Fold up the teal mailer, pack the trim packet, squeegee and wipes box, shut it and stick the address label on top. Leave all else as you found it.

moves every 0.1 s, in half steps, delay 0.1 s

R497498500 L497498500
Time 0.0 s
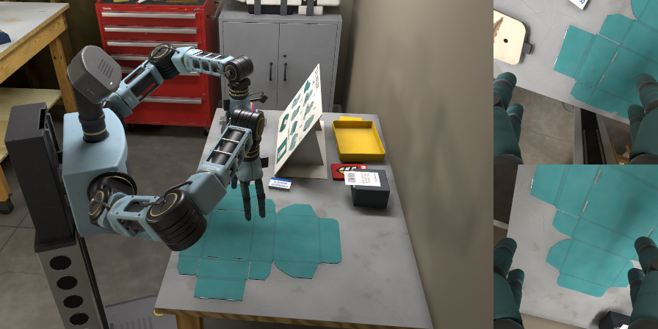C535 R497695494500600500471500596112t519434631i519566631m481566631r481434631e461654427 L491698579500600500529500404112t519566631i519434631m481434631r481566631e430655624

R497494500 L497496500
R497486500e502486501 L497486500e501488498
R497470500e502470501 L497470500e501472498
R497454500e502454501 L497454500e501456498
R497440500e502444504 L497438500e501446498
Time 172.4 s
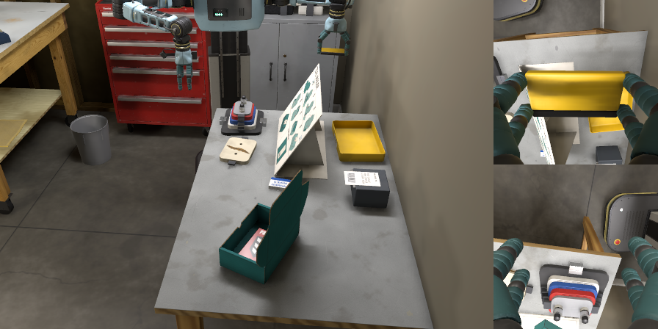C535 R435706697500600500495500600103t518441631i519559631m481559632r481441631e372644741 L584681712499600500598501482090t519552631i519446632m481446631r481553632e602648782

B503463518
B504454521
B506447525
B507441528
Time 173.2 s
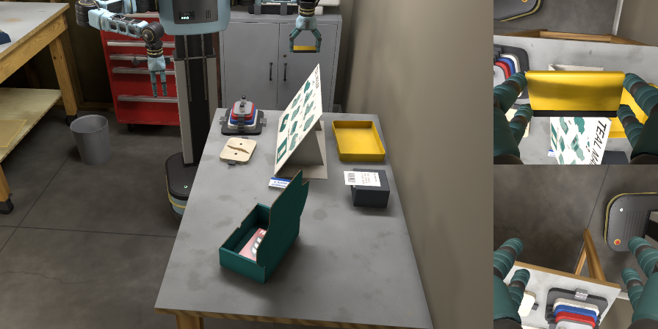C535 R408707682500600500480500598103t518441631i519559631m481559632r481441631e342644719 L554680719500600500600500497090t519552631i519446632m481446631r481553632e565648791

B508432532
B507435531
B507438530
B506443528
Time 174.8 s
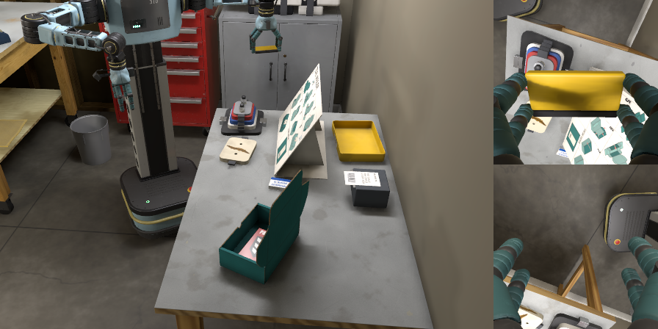C535 R381706653500600500461500592103t518441631i519559631m481559632r481441631e307644674 L516681718500600500599500517090t519552631i519446632m481446631r481553632e509648791

B529479515
B533476518
B537474519
B541471521
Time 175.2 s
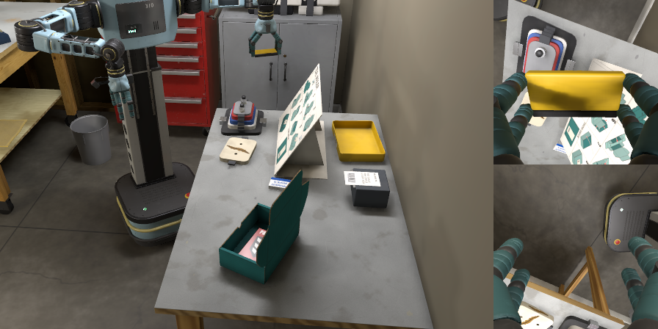C535 R384706637500600500457500590103t518441631i519559631m481559632r481441631e308644656 L516681709500600500598500522090t519552631i519446632m481446631r481553632e506648782

B544469523
B547466525
B550465526
B553463528
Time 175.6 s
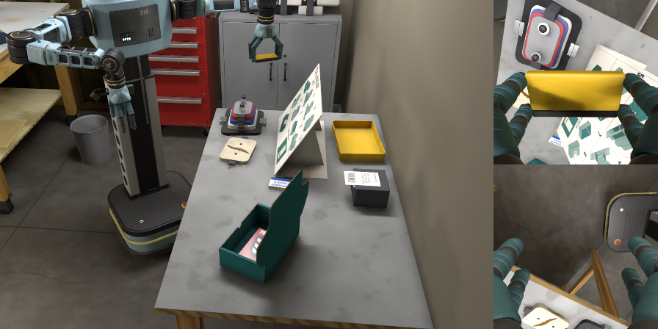C535 R389707615500600500450500587103t518441631i519559631m481559632r481441631e313644630 L516681695500600500596500529090t519552631i519446632m481446631r481553632e501648768

B556461529
B558460530
B559459531
B560458531
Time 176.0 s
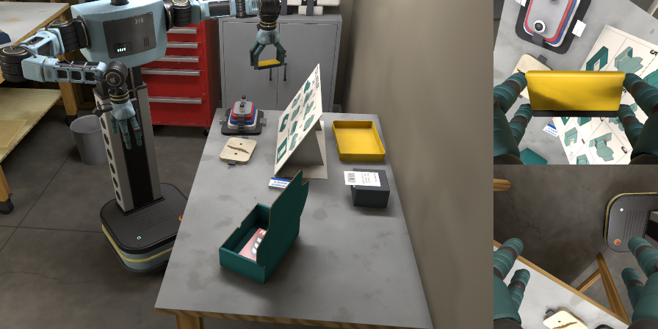C535 R398707587500600500443500582103t518441631i519559631m481559632r481441631e320644596 L517680679500600500593500537090t519552631i519446632m481446631r481553632e496648751

B561457532
B562457532
B563456533
B563456532
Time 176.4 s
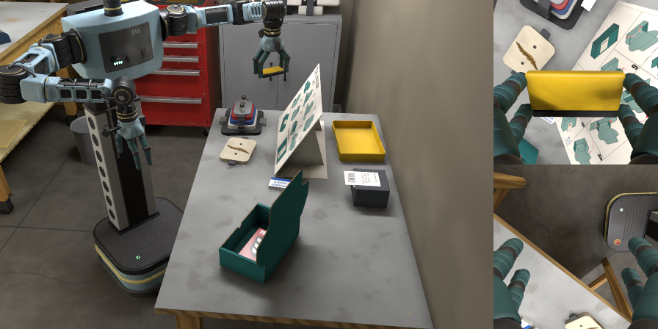C535 R410707559500600500435500576103t518441631i519559631m481559632r481441631e332644560 L520680661500600500589500545090t519552631i519446632m481446631r481553632e493648731

B562457532
B561458532
B560459532
B558459530
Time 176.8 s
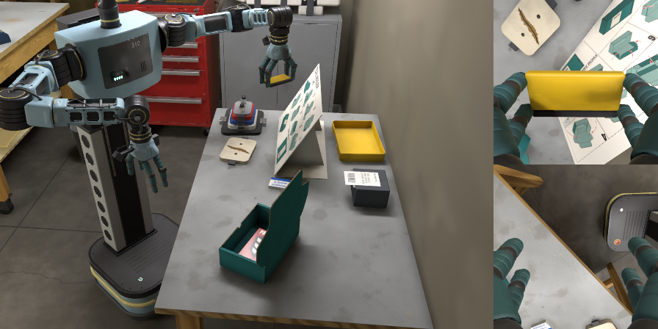C535 R425707531500600500428500570103t518441631i519559631m481559632r481441631e348644525 L525680643500600500584500554090t519552631i519446632m481446631r481553632e491648710

B556460529
B554462528
B552464527
B549466526
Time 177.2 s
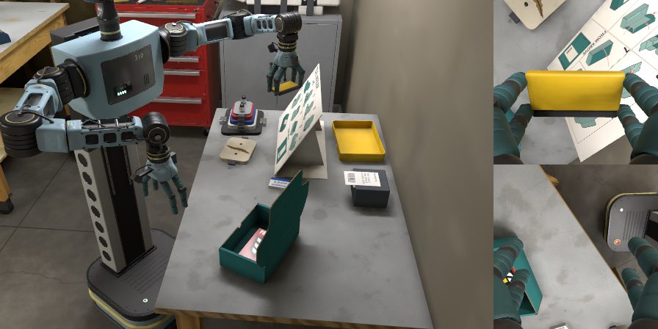C535 R441707507500600500423500563103t518441631i519559631m481559632r481441631e365644494 L531680627500600500579500561090t519552631i519446632m481446631r481553632e491648691

B546468524
Lm500524501r500480501 B543470522
B539472520
B535474519
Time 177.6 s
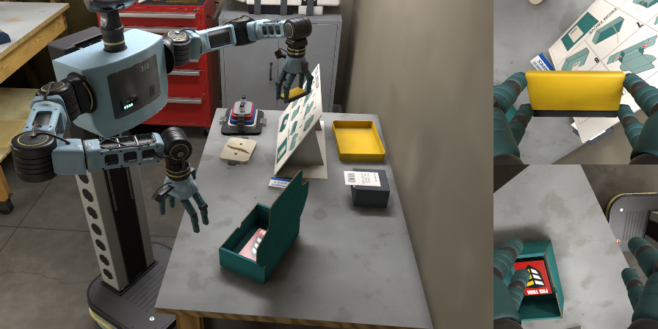C535 R456707489500600500418500558103t518441631i519559631m481559632r481441631e381644470 L537680615500600500575500566090t519553631i519446632m481446631r481553632e493648675

B531477517
B527481514
B523484512
B518487510
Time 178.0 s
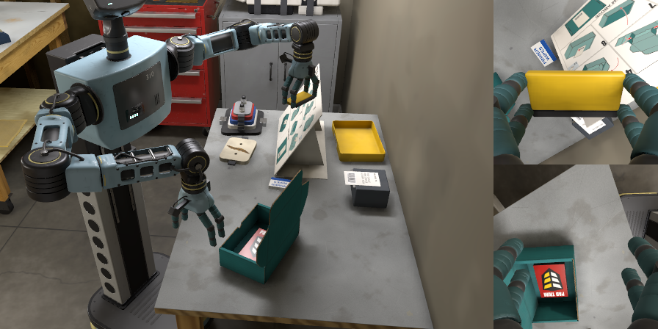C535 R466707477500600500416500554103t518441631i519559631m481559632r481441631e393644454 L542680607500600500572500570090t519553631i519446632m481446631r481553632e494648665

B513490507
B509494504
B505497502
hold
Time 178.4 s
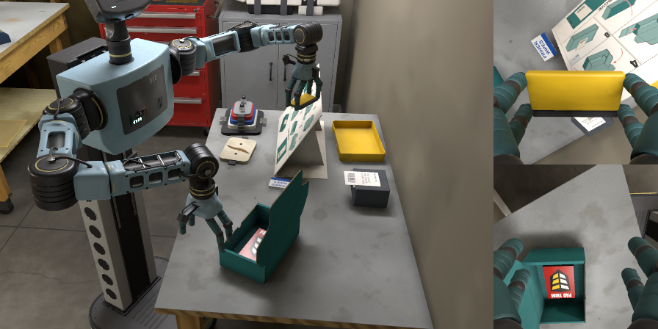C535 R471707473500600500415500552103t518441631i519559631m481559632r481441631e399644447 L544680604500600500570500571090t519553631i519446632m481446631r481553632e495648660

hold
hold
hold
hold
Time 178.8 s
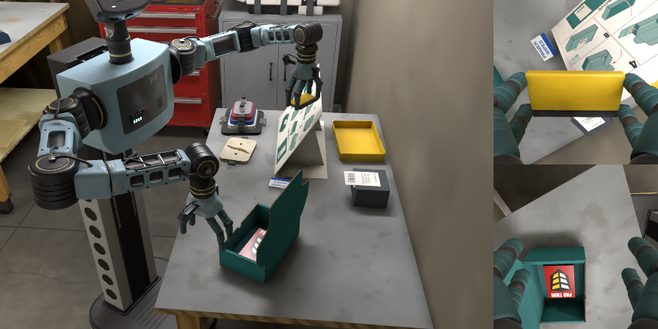C535 R471706473500600500415500552103t518441631i519559631m481559632r481441631e399644446 L544680605500600500570500571090t519553631i519446632m481446631r481553632e496648660

L482520457500496500500
L465542418500494500500
L451558383500492500500
L446564370500490500500
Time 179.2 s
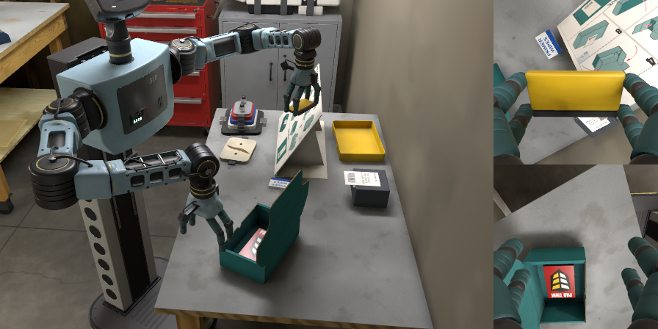C535 R471707473500600500415500552103t518441631i519559631m481559632r481441631e399644446 L541684597500600500569500572090t519553631i519446632m481446631r481553632e497649658

L445568364500490500500
L445568364498490499500
L444568366498490499500e540530411
L443568365497490500500
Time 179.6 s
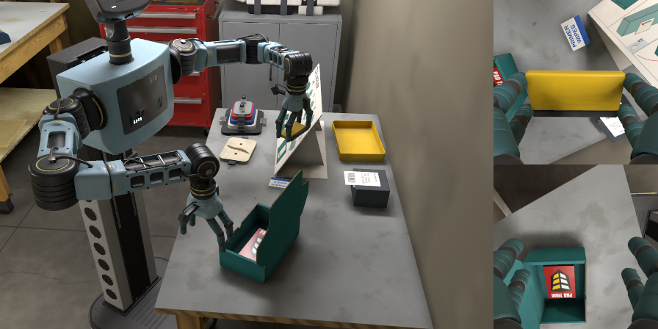C535 R471707473500600500415500552103t518441631i519559631m481559632r481441631e399644446 L533695576500600501565499576090t519553631i519446632m481446631r481553632e504654647

L444568366497490500500
L444568366497490500500
L444568366498490499500
L445568364498490499500
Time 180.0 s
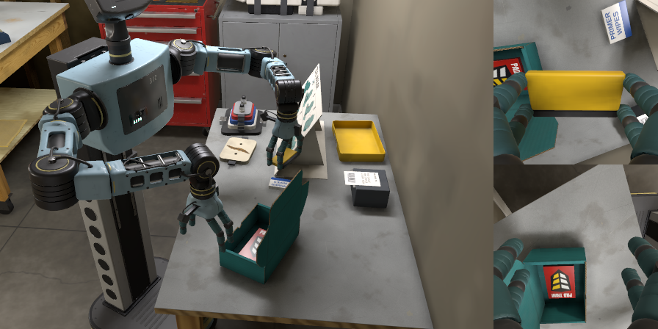C535 R471707473500600500415500552103t518441631i519559631m481559632r481441631e399644446 L525706555500600501560500580090t519553631i519446632m481446631r481553632e509660631

L445568364498490499500
L445568364498490499500
L444570366498492499500
L446568367498490499500
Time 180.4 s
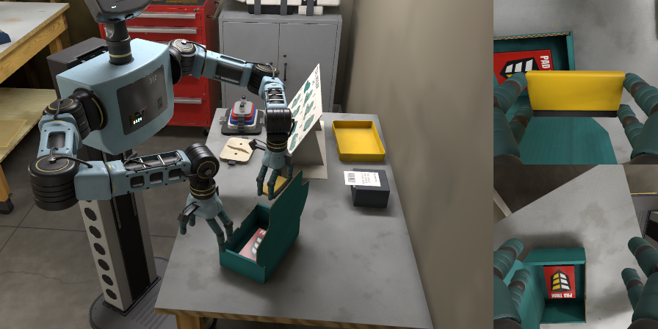C535 R471707473500600500415500552103t518441631i519559631m481559632r481441631e399644446 L517717533500600501556499583090t519553631i519446632m481446631r481553632e510666611

L446570367498490499500
L448564374498490499500e448516371
L461546407
hold
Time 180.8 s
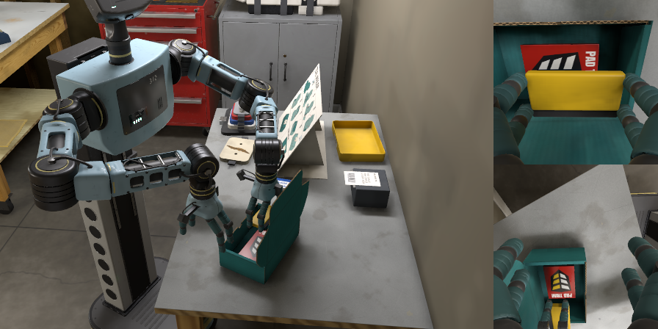C535 R471707473500600500415500552103t518441631i519559631m481559632r481441631e399644446 L508728512499600502551499586090t519553631i519446632m481446631r481553632e503670590

L491508481
hold
L500500503
hold
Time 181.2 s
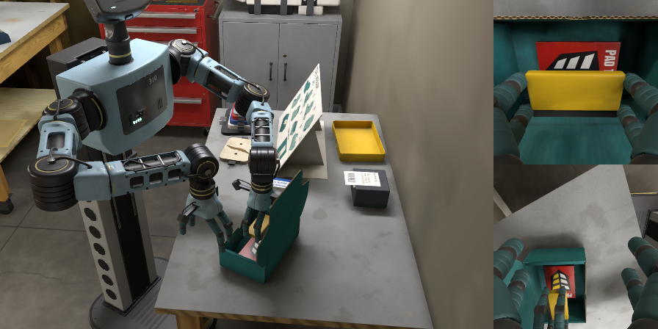C535 R471707473500600500415500552103t518441631i519559631m481559632r481441631e399644446 L507730508500600501551499586090t519553631i519446632m481446631r481553632e500671584

hold
hold
L499498504
L501498506
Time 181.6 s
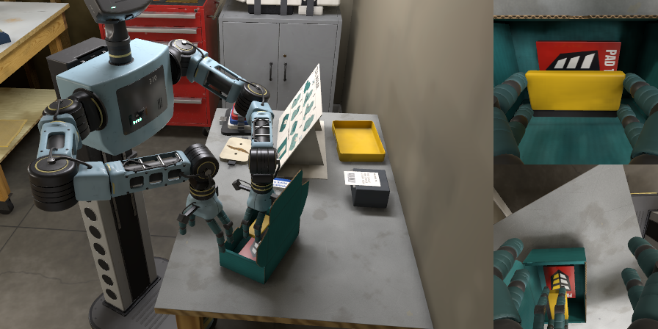C535 R471707473500600500415500552103t518441631i519559631m481559632r481441631e399644446 L507730507500600501551499586090t519553631i519446632m481446631r481553632e500671584

hold
hold
L499500504
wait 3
L499528504
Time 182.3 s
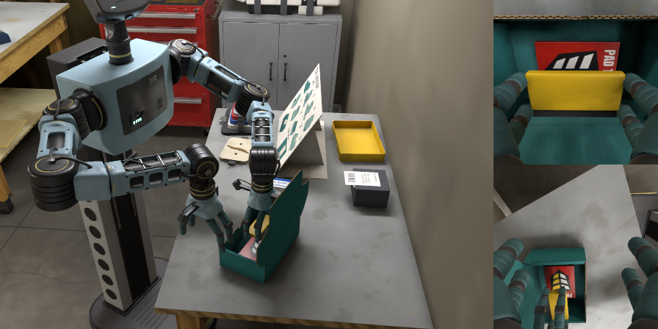C535 R471707473500600500415500552103t518441631i519559631m481559632r481441631e399644446 L507730508500600501551500586090t519553631i519446632m481446631r481553632e501671584

L500556503
L499582504
L499586504
L498572503
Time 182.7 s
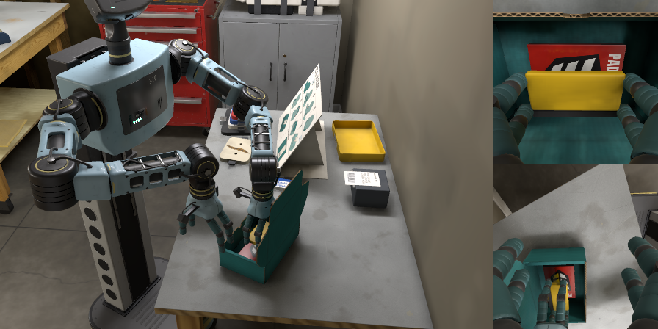C535 R471707473500600500415500552103t518441631i519559631m481559632r481441631e399644446 L507739508500600501551499586090t519553631i519446632m481446631r481553632e499674584

L499554502
L498534503
L500520503
L499510504
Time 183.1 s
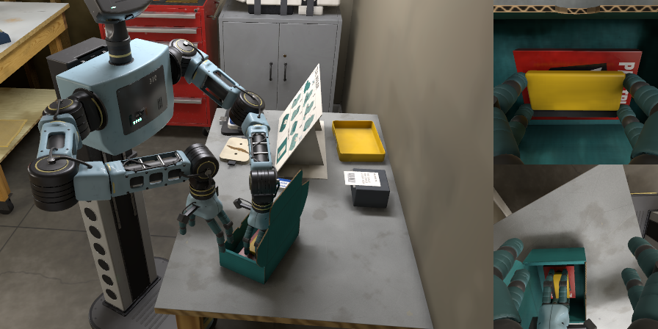C535 R471707473500600500415500552103t518441631i519559631m481559632r481441631e399644446 L507748508500600501551499586090t519553631i519446632m481446631r481553632e496678582

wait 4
L499498502t500493501i500511502m500512502r500490501
Lt500501500i500501500m500499500r500501500
Lt500502500i500498500m500498500r500502500
Lt500504500i500496500m500496500r500504500
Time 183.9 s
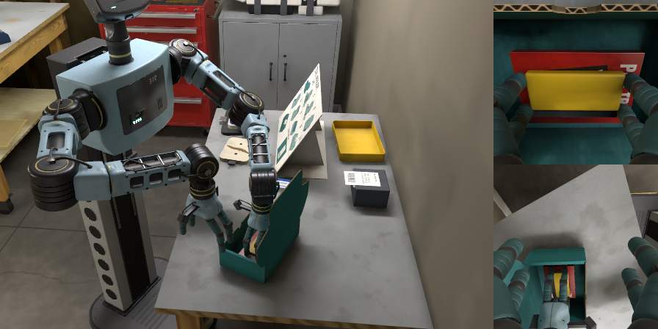C535 R471707473500600500415500552103t518441631i519559631m481559632r481441631e399644446 L507749508500600501551499586093t519554631i519445631m481445631r481554631e496678582

Lt500509500i500492500m500492500r500508500
Li500492500
Lt500505500i500497500m500496500r500504500
Lr500501500
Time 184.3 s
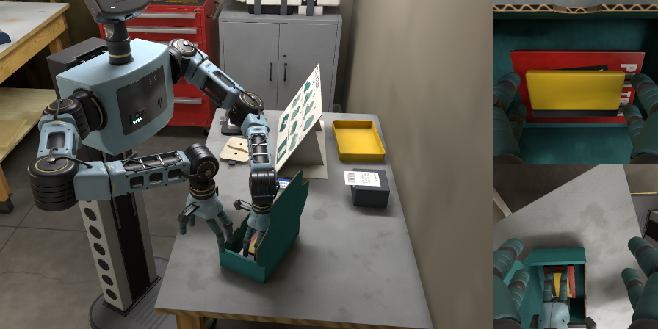C535 R471707473500600500415500552103t518441631i519559631m481559632r481441631e399644446 L507749508500600501551499586109t519563631i519437631m481438631r481562631e496678582

Lt500499500m500501500
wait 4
L500494503
L500484503
L499466504
L498448503
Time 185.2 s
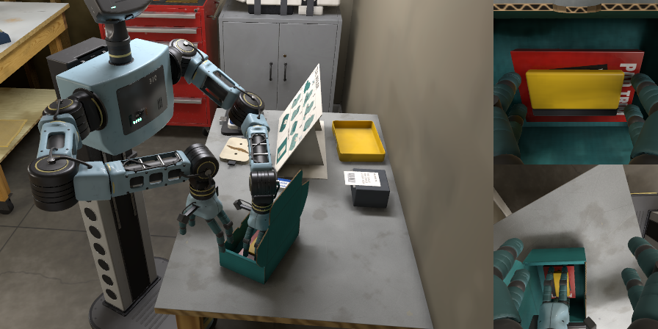C535 R471707473500600500415500552103t518441631i519559631m481559632r481441631e399644446 L507748508500600501551499586107t519562631i519438632m481438631r481562631e496678582

L498434503
L499424502e518466506
L500420503
L506430529500482500500
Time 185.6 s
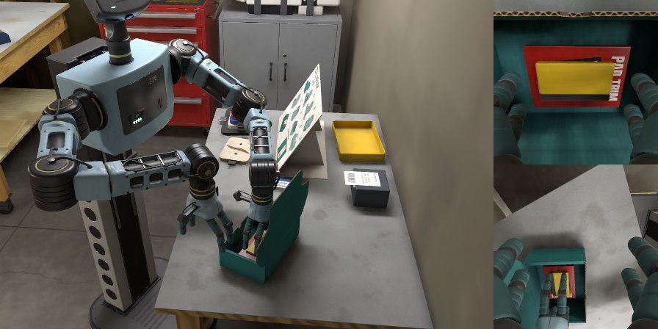C535 R471707473500600500415500552103t518441631i519559631m481559632r481441631e399644446 L507739508500600500551500586107t519562631i519438632m481438631r481562631e499675584

L518450577500450500500
L531470624500418500500
L539482654500398500500
L541488665500390500500
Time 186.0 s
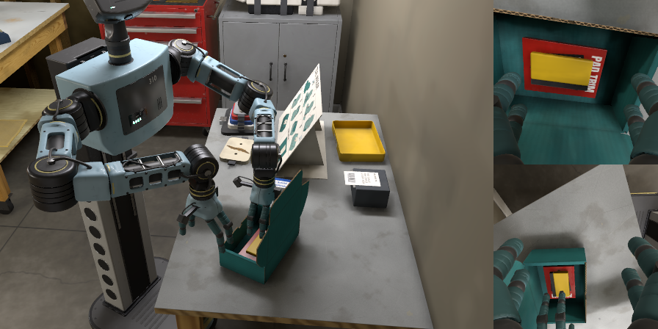C535 R471707472500600500415500552103t518441631i519559631m481559632r481441631e399644446 L509730516500600500532500595107t519562631i519438632m481438631r481562631e504672593

L541490668502388501500e512502657
L541490668502388501500e501492656
L541490668502386501500
L541490668502386501500
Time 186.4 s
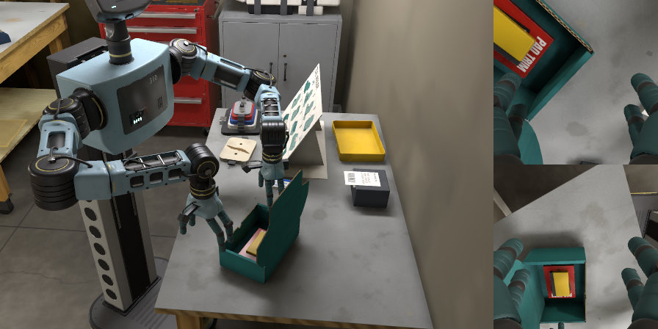C535 R471707473500600500415500552103t518441631i519559631m481559632r481441631e399644446 L516728542500600499473501596107t519562631i519438632m481438631r481562631e507673619

L541490668502386501500
L541490668502388501500
L540490667502388501500
L532492639502406501500
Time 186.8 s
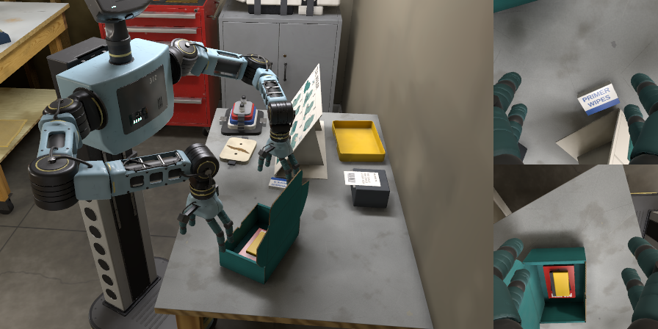C535 R471707473500600500415500552103t518441631i519559631m481559632r481441631e399644446 L523727568500600499422501563107t519562631i519438632m481438631r481562631e502669643

L520494591502438501500
hold
hold
hold
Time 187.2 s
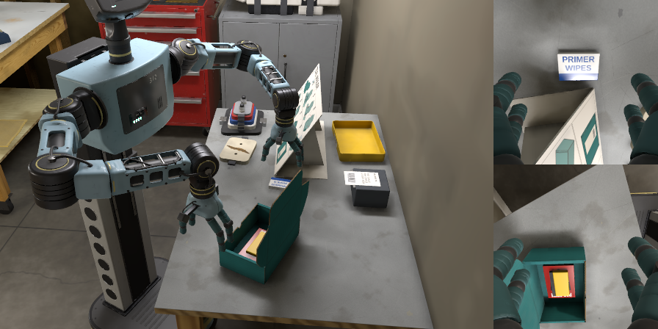C535 R471706473500600500415500552103t518441631i519559631m481559632r481441631e399644446 L527726586500600499404500526107t519562631i519438632m481438631r481562631e496664656

hold
hold
hold
hold
L496500499
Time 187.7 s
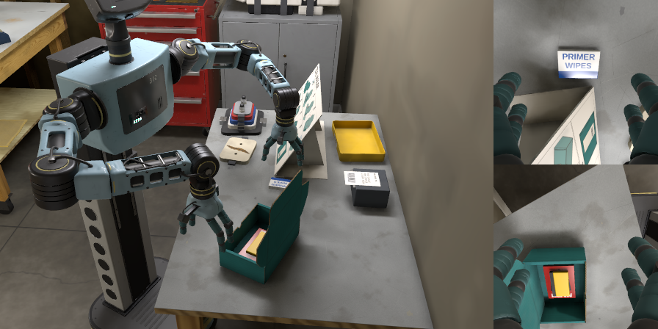C535 R471707473500600500415500552103t518441631i519559631m481559632r481441631e399644446 L527726586500600500403500525107t519562631i519438632m481438631r481562631e496663656

hold
hold
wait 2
L496536499t500498501i500501501m500502501r500498501
L493574500t500493502i500509502m500510502r500491502
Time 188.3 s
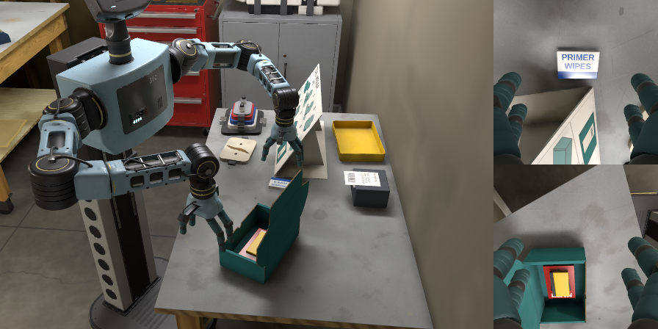C535 R471707473500600500415500552103t518441631i519559631m481559632r481441631e399644446 L527726586500600500403500525107t519562631i519438632m481438631r481562631e496663656

L490606500t500498500i500501500m500502500r500498500
L489614502t500494501i500508502m500509502r500492502
L489598502t500500499i500500499m500499499r500500499e502528484
L492576501t500497501i500504501m500505501r500496501
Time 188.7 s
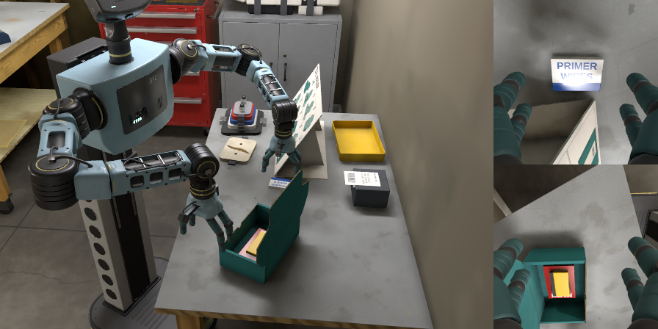C535 R471707473500600500415500552103t518441631i519559631m481559632r481441631e399644446 L526739586499600500403499525099t519558632i519443633m481443632r481557632e496668654

L494558501t500502499i500498498m500497498r500502498
L497548500t500497500i500503500m500504500r500497500
L497534500t500502499i500498499m500497499r500503499
Li500498499r500502499
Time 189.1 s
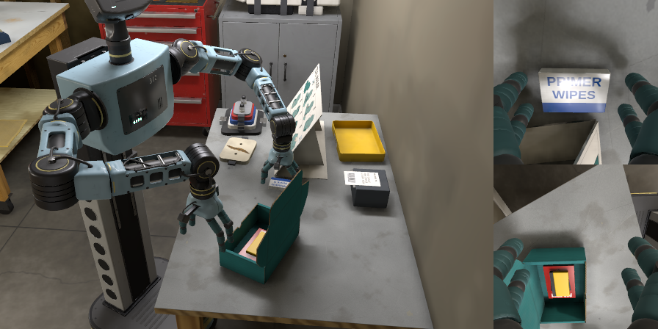C535 R471707473500600500415500552103t518441631i519559631m481559632r481441631e399644446 L525751586499600500403499525095t519556632i519444632m481445632r481555632e496671652

hold
hold
hold
Lt500494500i500505500m500505500r500495500
Lt500488500i500511500m500511500r500488500
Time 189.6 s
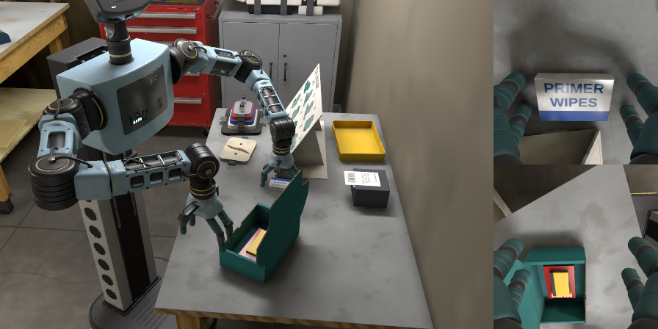C535 R471707473500600500415500552103t518441631i519559631m481559632r481441631e399644446 L525753586500600500403500525099t519558631i519443631m481443632r481557631e496672652

Li500511500
Lt500489500i500511500m500510500r500489500
Lt500490500i500511500m500510500r500489500
Lt500496500i500504500m500509500r500495500
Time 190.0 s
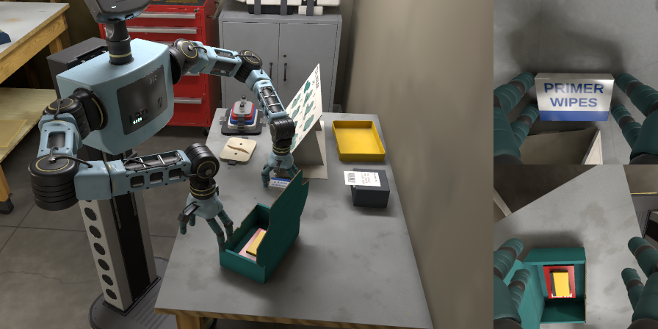C535 R471707473500600500415500552103t518441631i519559631m481559632r481441631e399644446 L525753586500600500403500525076t519546631i519453631m481453632r481546631e496672652

Lt500499500i500501500m500500499r500499500
Lt500495500i500509500m500508500r500492500
Lt500489499i500517499m500516499r500483499
Lt500486499i500522498m500522499r500478498
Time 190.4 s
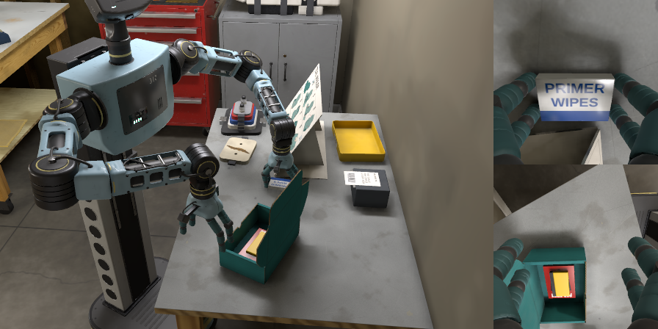C535 R471707473500600500415500552103t518441631i519559631m481559632r481441631e399644446 L526753586500600500403500525071t519543631i519456631m481456631r481543631e496672652

hold
Lr500480498
Lm500520498
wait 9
L499496502
L499486502
L499468502
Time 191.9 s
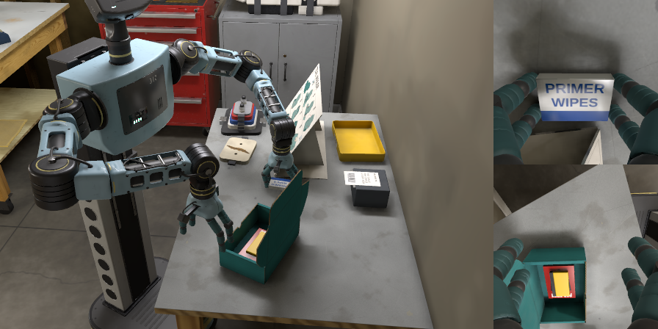C535 R471707473500600500415500552103t518441631i519559631m481559632r481441631e399644446 L525753586500600500403500525068t519541631i519457631m481457631r481542631e496672652

L497440500
L497414498
L497392488
L493384468500506500500
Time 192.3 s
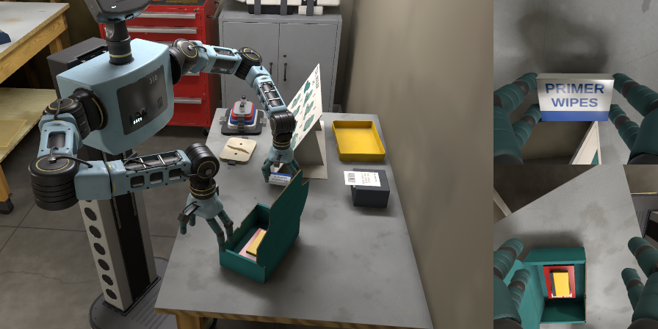C535 R471707473500600500415500552103t518441631i519559631m481559632r481441631e399644446 L526746586500600500403500525068t519541631i519457631m481457631r481542631e496669654

L484412429502534501500
L474448390502568501500
L468478361502594501500
L463492347500606500500e545534370
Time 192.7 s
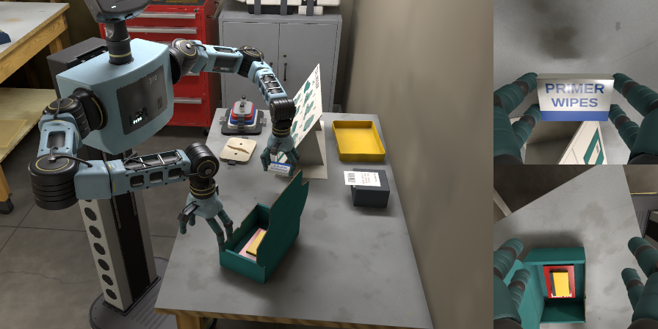C535 R471706473500600500415500552103t518441631i519559631m481559632r481441631e399644446 L524731577500600500408500539068t519541631i519457631m481457631r481542631e499668649

L461496343500610500500
L459498345498612499500
L458498343498612499500
L459498345498612499500
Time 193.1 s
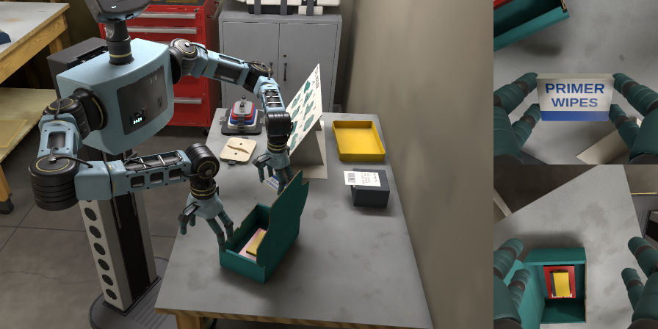C535 R471707473500600500415500552103t518441631i519559631m481559632r481441631e399644446 L518730553499600501445499584068t519541631i519457631m481457631r481541631e506674628

L459498345498612499500
L459498345497612500500
L459498345497612500500
L462498351497606500500
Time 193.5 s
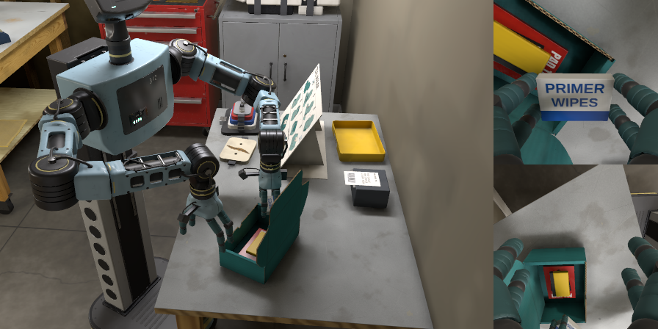C535 R471707473500600500415500552103t518441631i519559631m481559632r481441631e399644446 L512731528499600501504499600068t519541631i519457631m481457631r481541631e506674604

L471498393497576498500
L483498441497544498500
hold
hold
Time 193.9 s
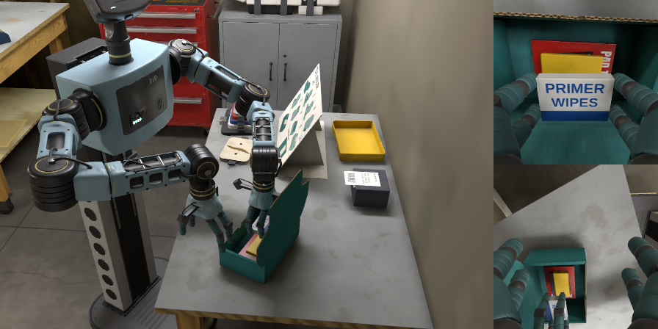C535 R471707472500600500415500552103t518441631i519559631m481559632r481441631e399644446 L507730508500600501549499587068t519541631i519457631m481457631r481541631e500671585

hold
L499500502
L499504502
L499522502
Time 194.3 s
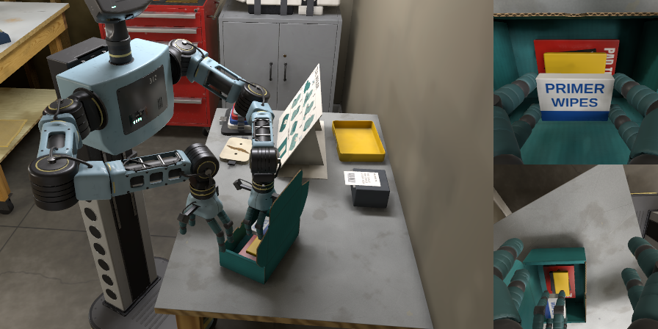C535 R471707473500600500415500552103t518441631i519559631m481559632r481441631e399644446 L507730508500600500551500586068t519541631i519457631m481457631r481542631e500671584

L500546503e492512494
L500564503e487518491
L500570503
L499560502
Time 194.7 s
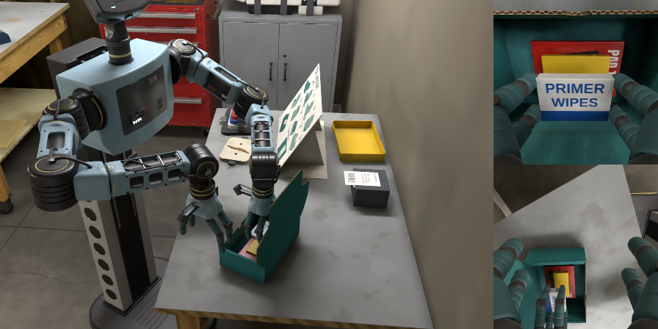C535 R471707473500600500415500552103t518441631i519559631m481559632r481441631e399644446 L508736508500600501551500586068t519541631i519457631m481457631r481541631e499673583

L498546503
L499530504
L498520503
hold
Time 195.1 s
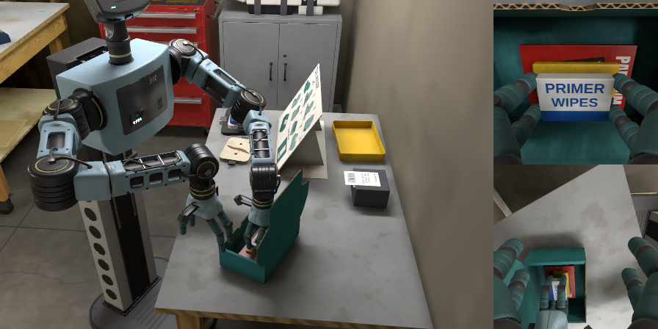C535 R471707473500600500415500552103t518441631i519559631m481559632r481441631e399644446 L508745508500600500551500586068t519541631i519457631m481457631r481542631e497676582

hold
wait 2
L500498503
hold
R521492498505500496500t500511500i500488500m500490500r500512500 Lt500494500i500510500m500510500r500490500
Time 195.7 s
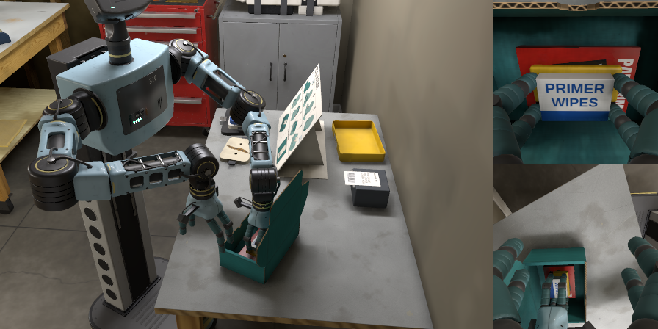C535 R471707473500600500415500552103t518441631i519559631m481559632r481441631e399644446 L507746508500600500551500586068t519541631i519457631m481457631r481542631e497677582

R561484487517500490500 Lt500499500i500499500m500499500r500499500
R601476477528498486500t500511500i500488500m500490500r500511500 Lt500502500i500498500m500498500r500502500
R624470472533498482500t500511500i500489500m500490500r500511500 Lt500504500i500496500m500496500r500504500
R634468469535498479500t500511500i500488500m500490500r500511500 Lt500510500i500492500m500492500r500509500
